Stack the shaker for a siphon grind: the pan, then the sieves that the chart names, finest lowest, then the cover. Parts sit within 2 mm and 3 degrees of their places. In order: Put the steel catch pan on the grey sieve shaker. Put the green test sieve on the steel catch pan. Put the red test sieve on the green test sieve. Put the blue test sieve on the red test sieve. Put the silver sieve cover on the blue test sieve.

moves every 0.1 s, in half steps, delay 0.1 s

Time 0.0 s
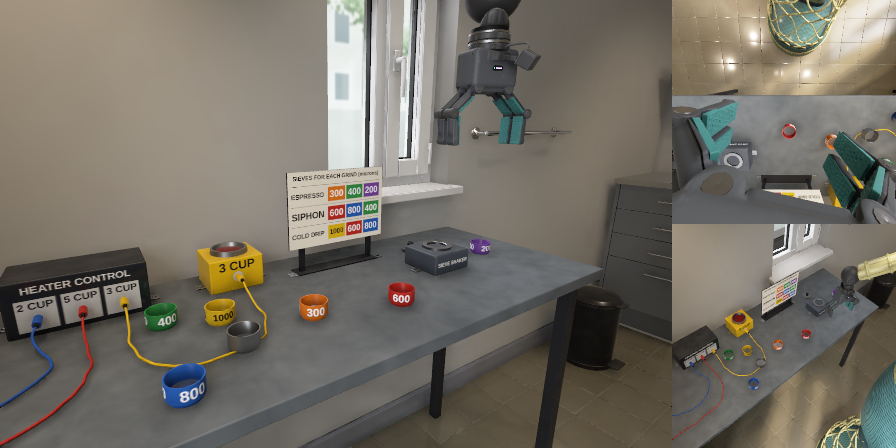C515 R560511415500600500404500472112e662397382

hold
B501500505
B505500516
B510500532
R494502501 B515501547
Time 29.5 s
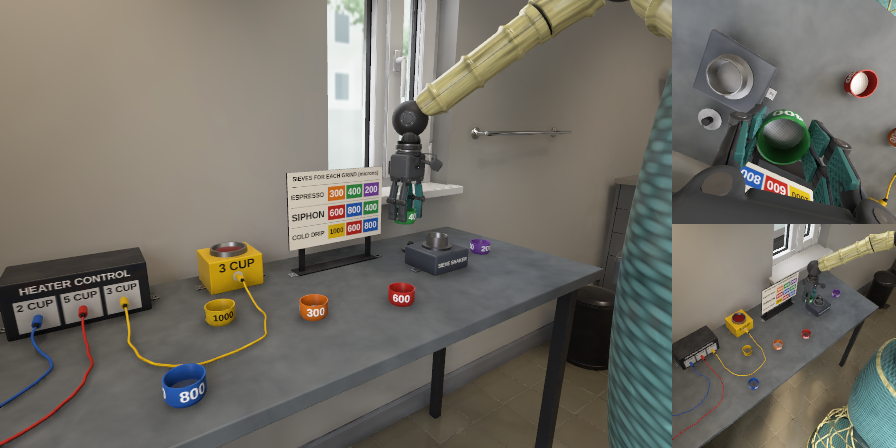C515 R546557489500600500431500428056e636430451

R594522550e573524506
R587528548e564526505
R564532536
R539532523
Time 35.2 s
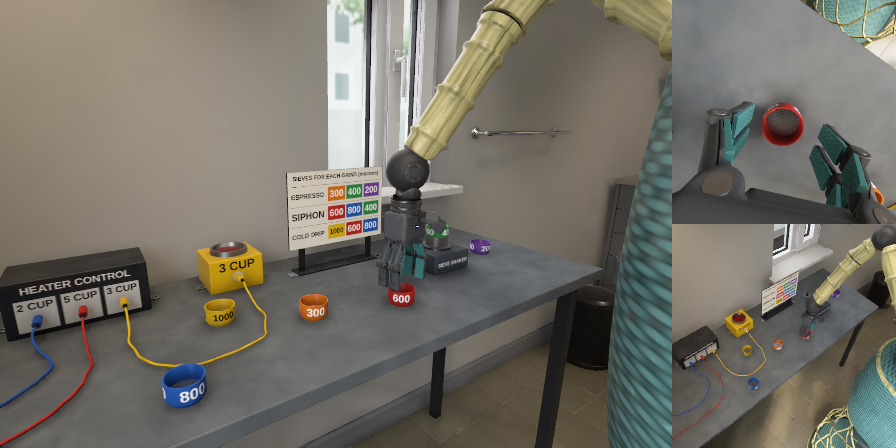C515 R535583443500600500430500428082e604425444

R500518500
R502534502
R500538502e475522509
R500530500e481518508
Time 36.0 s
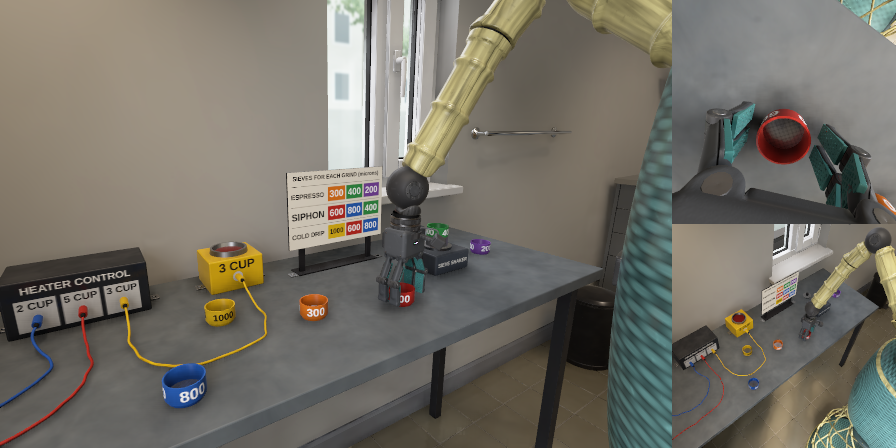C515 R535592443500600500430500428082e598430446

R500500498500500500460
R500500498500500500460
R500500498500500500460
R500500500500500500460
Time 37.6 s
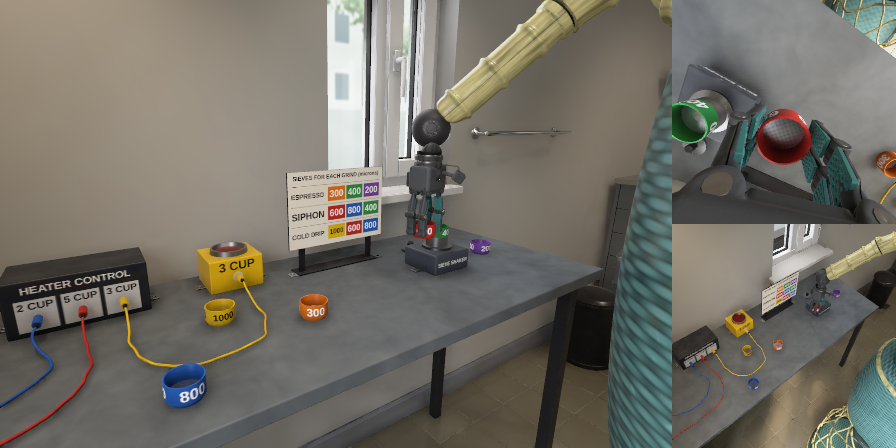C515 R554561475499600500431499428056e642426448

R552470594e556522505
R551480590e547526509
R547494582e533526512
R533514561e515524513
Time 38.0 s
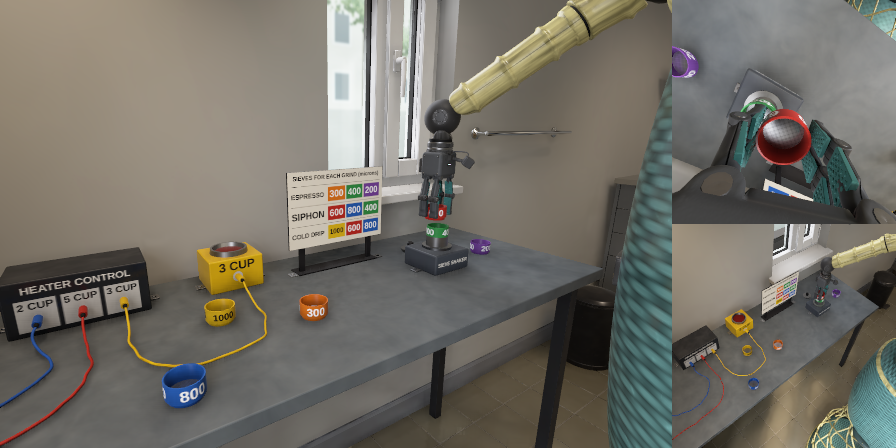C515 R565556494499600499430499428056e655432449

R517526535
R505520513
hold
hold
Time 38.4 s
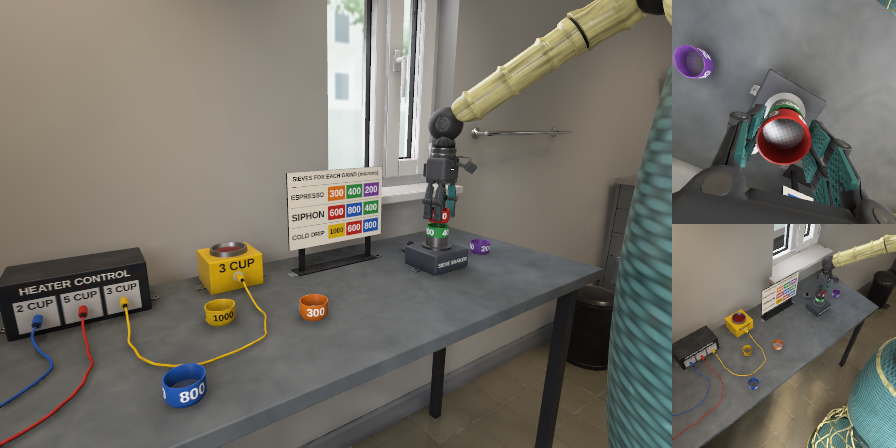C515 R569560501500600500430500428056e657436451

hold
hold
hold
hold
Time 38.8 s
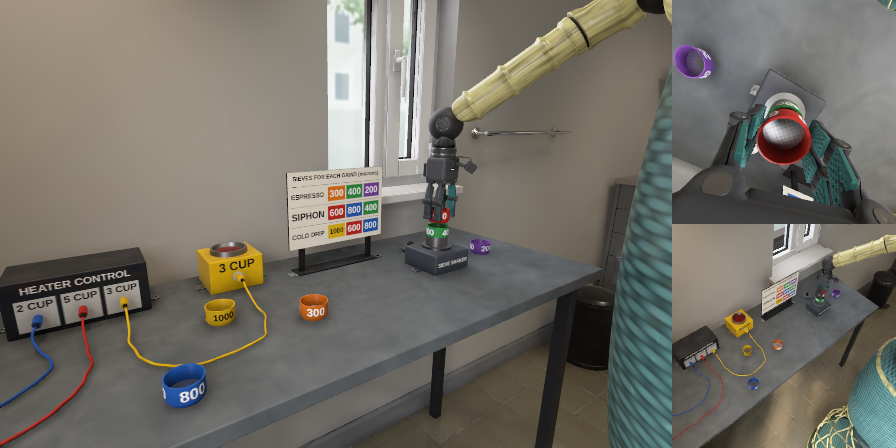C515 R569560501500600500430500428056e657436451

hold
hold
R498512498
R498524498
R500526498
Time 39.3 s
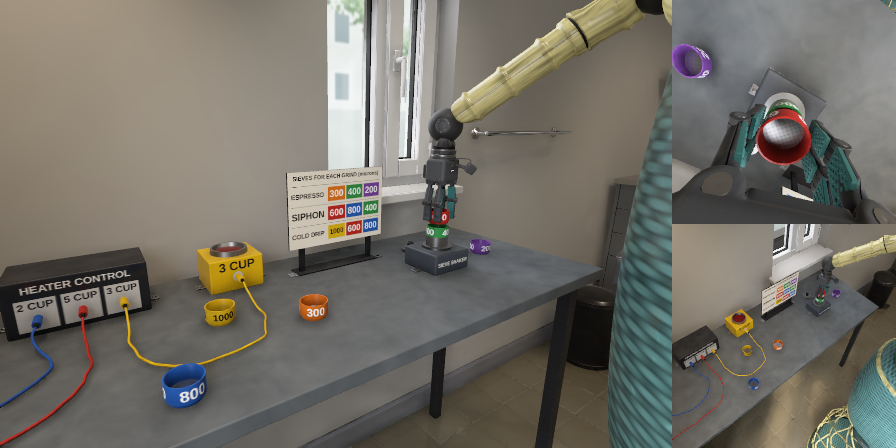C515 R569561501500600500430500428056e656436452

R500518498
hold
hold
hold
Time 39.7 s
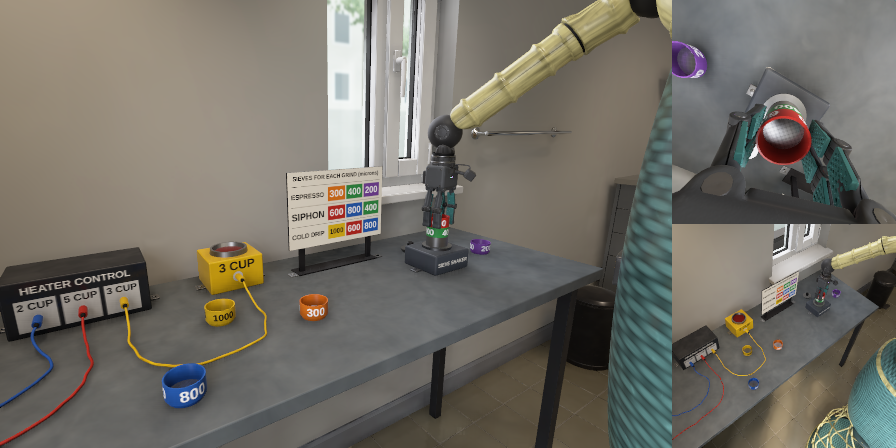C515 R569565501500600500430500428056e655437453

R500500500500500500525
hold
hold
hold
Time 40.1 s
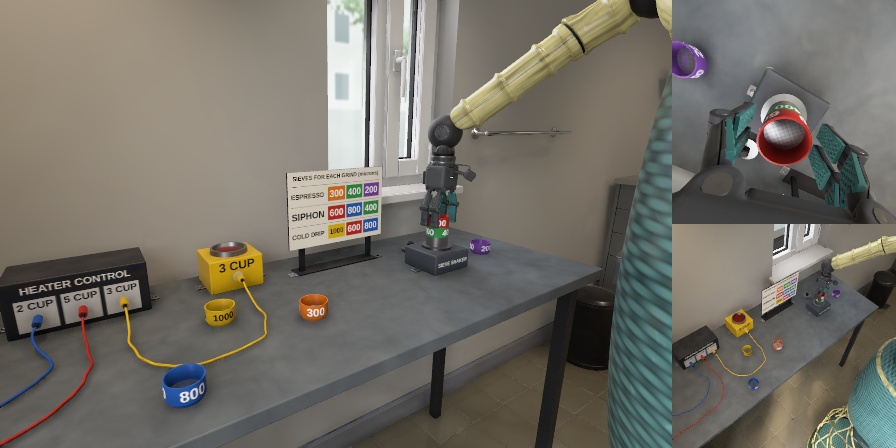C515 R569565501500600500431500428082e655437453

R497484496
R497460495e514488489
R489432486e514476481
R476414470e507462472
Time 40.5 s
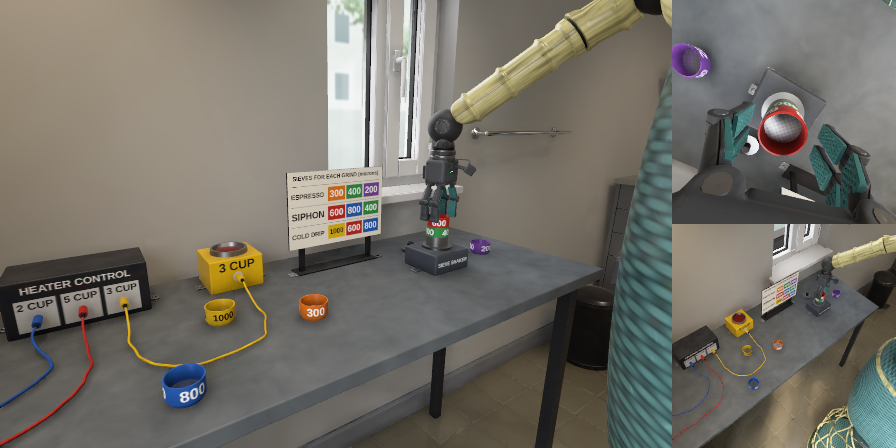C515 R568559501500600500430500428082e656436452

R458412453e492454469
R442424438e478454470
R435442430e464458475
R429460423e455462479
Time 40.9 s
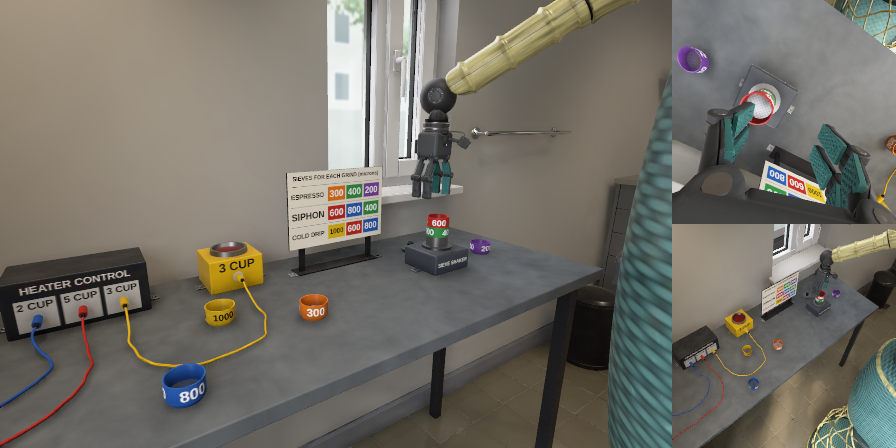C515 R558542490500600500431500428082e655427445

R426474419e445464481
R424484416e439468482
R423492414e436472485
R424498416e429476484
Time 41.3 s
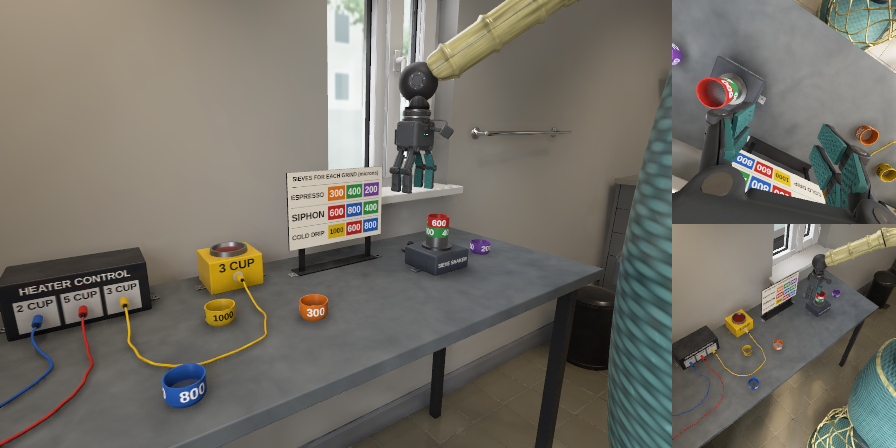C515 R543537473500600501430501428082e643419441

R424504416e425480485
R424510416e423484483
R424512416e421486481
R424516416e416488480
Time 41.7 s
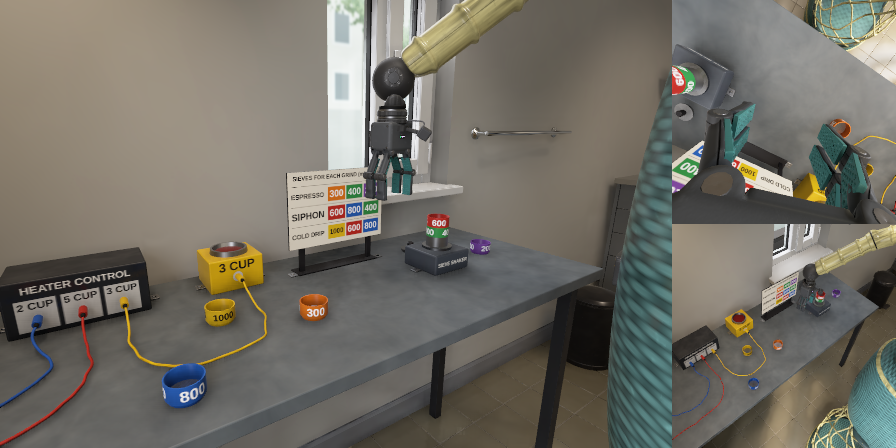C515 R526539455500600500430501428082e627413437

R424518418e414492481
R424520418e414496477
R424524418e413498475
R426526417e411502473
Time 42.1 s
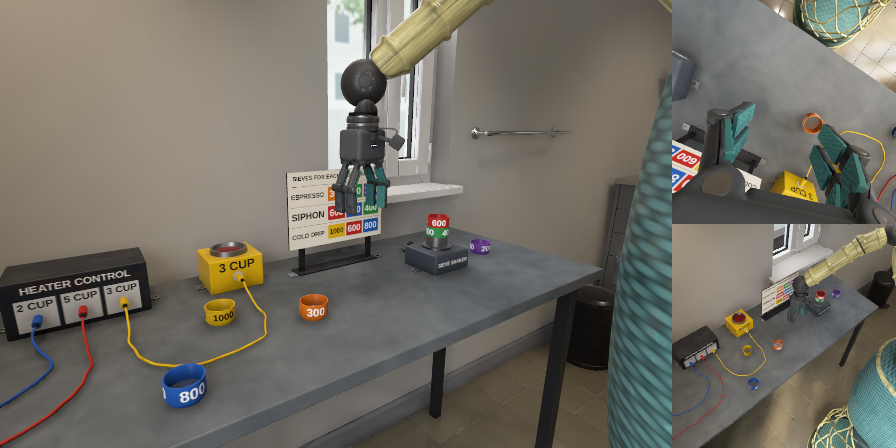C515 R510543437500600500430501428082e608411432

R426526417e410504471
R426530419e412510469
R425530421e411512465
R427532421e411516465
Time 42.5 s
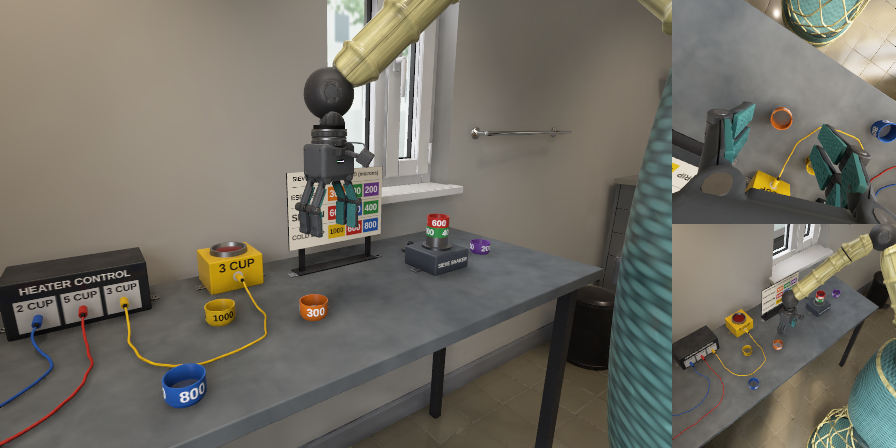C515 R494549419500600500430501428082e588412425

R427532421e413518463
R426536419e414524460
R429538421e415526456
R429538421e417528456
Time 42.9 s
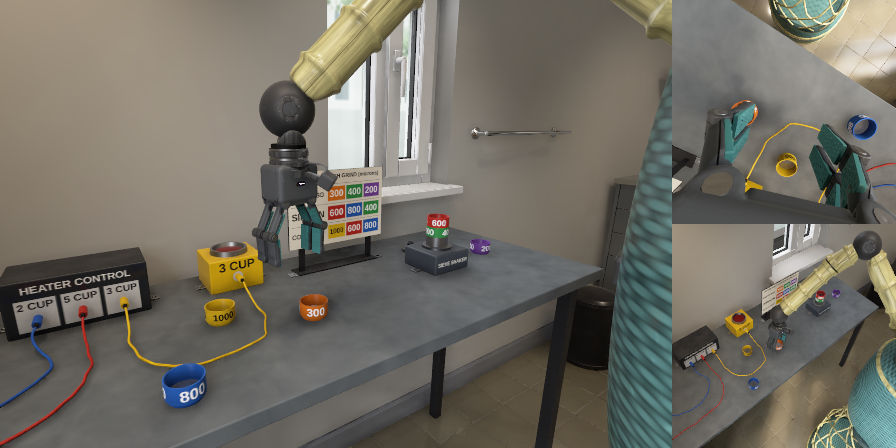C515 R478556402500600500430500428082e568416416

R429540423e417532456
R429544423e419538453
R429546425e423540452
R431548424e425544452
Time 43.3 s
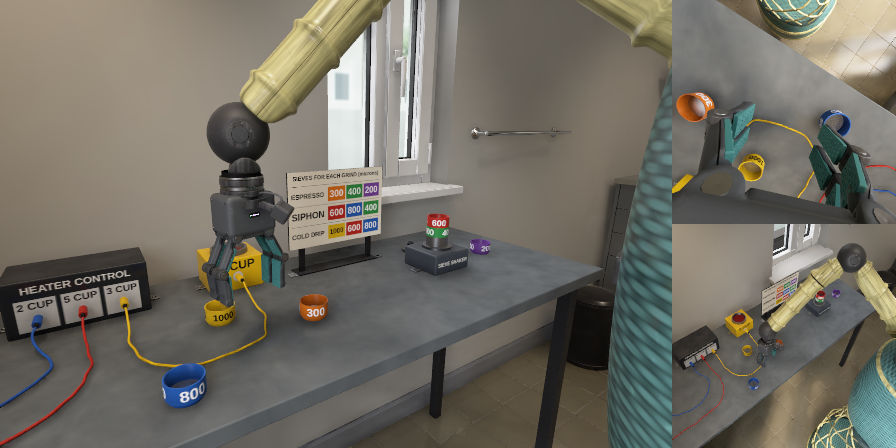C515 R463566385501600500430501428082e550423406

R432550426e427548452
R435556430e431554451
R448554443e442554467
R463548461e460552494
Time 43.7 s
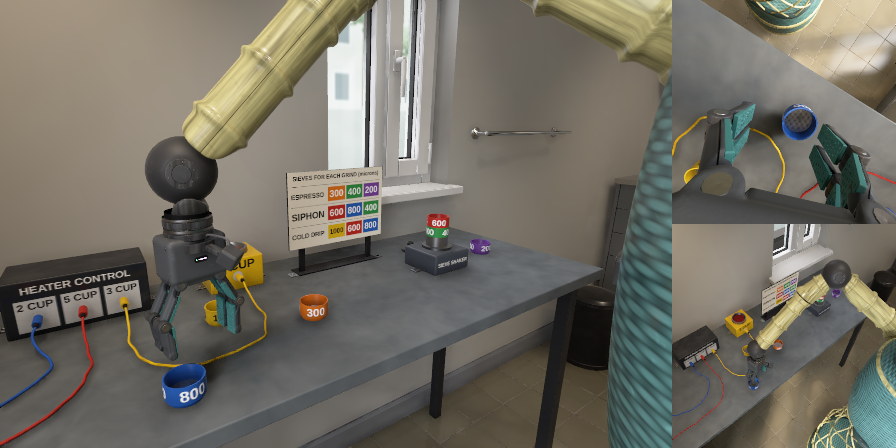C515 R449577370501600500431500428082e534434396

R480532482e480538510
R494516493e493518507
R500502500
hold
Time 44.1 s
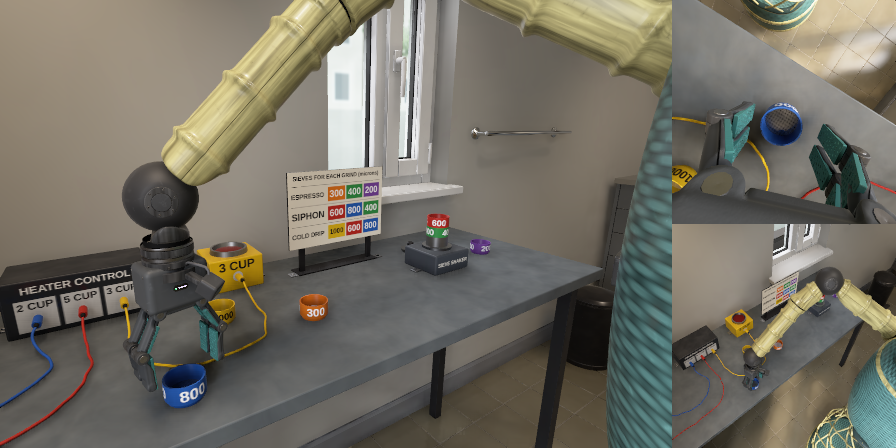C515 R445583366500600500430500428082e528442396

hold
hold
hold
R502500502
hold
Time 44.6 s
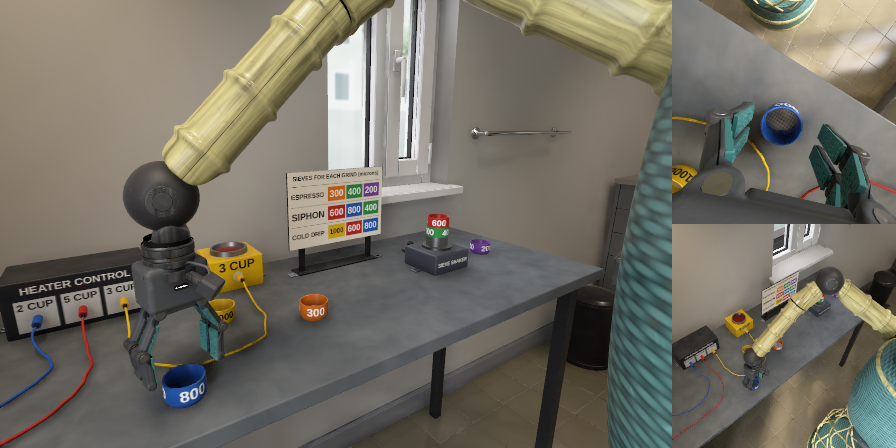C515 R445583366500600500431500428082e528442396

hold
hold
R502518500e497518515
R504536501e491536528
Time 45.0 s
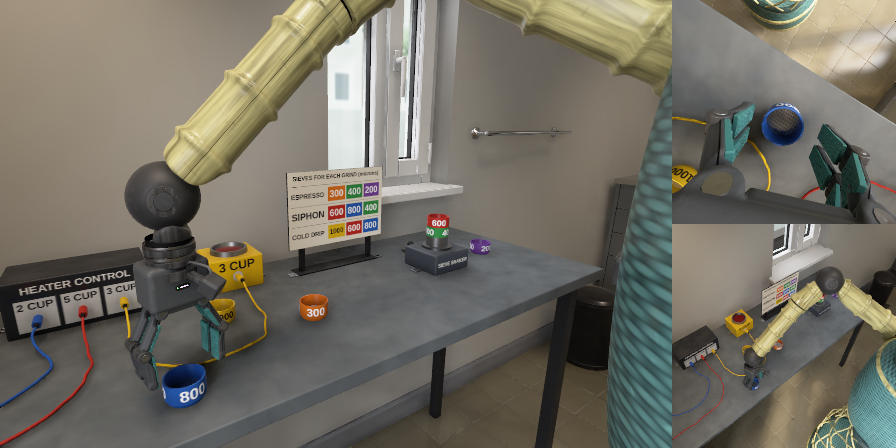C515 R445583366500600500431500428082e528442396

R502540502e490534520
R500530502e491522506
R500520498e494512499
R502512498e494508499
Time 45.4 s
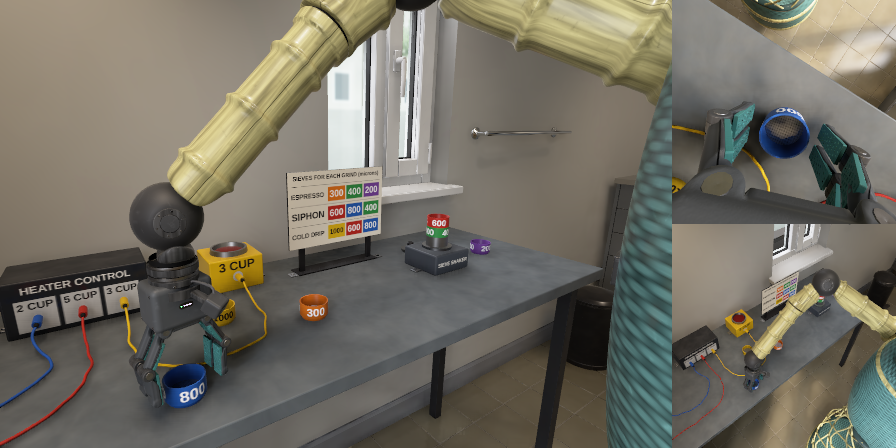C515 R446590366500600500431500428082e526448400

R500506500
hold
R500500500
R500498500500500500460
